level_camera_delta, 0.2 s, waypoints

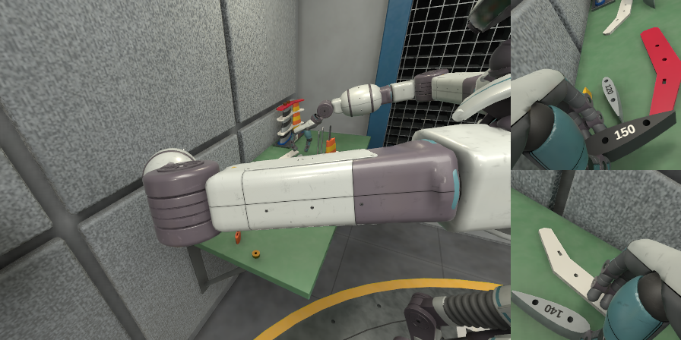R 216 551 1206, -5 99 -11, -89 0 46, 41, tips 21 28 154, 34 89 155, 9 89 155. L -229 561 783, 11 99 -2, -20 0 -98, 23, tips 21 -34 153, 35 -78 154, 10 -77 154. Base. Camera 1422, -4 49 87, 100 8 0

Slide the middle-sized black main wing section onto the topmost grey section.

R501499499501501500501t500500500 L570416530501476500486t504465487i497519493m498518492 B500500500
